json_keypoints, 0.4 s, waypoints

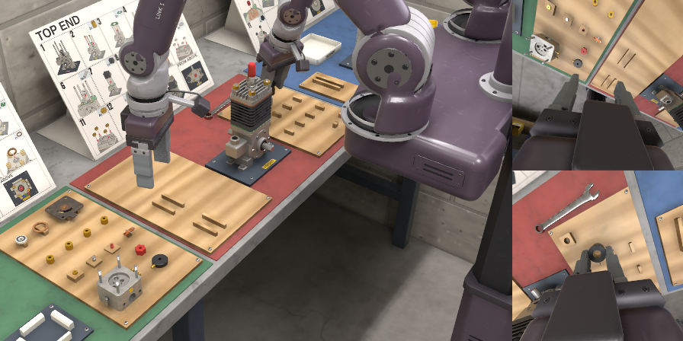R 516 -190 941, 26 -7 -96, -26 -96 0, 31. L 423 317 1034, 0 0 -100, 34 -94 0, 68. Base. Camera -291 1036 1771, 46 -66 -59, -82 -58 2
{"right": {"points": [484.8, -181.7, 1056.2, 522.5, -165.2, 940.7, 509.1, -214.2, 940.5]}, "left": {"points": [422.6, 316.7, 1154.4, 437.8, 275.6, 1034.3, 407.5, 358.1, 1034.4]}, "base": [0.0, 0.0, 0.000]}

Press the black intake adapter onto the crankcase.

{"right": {"points": [365.1, -107.1, 1100.8, 401.6, -111.6, 985.0, 377.8, -140.9, 984.9]}, "left": {"points": [421.4, 317.4, 1154.6, 436.8, 276.3, 1034.7, 406.5, 358.8, 1034.6]}, "base": [-0.1, 0.1, 0.000]}
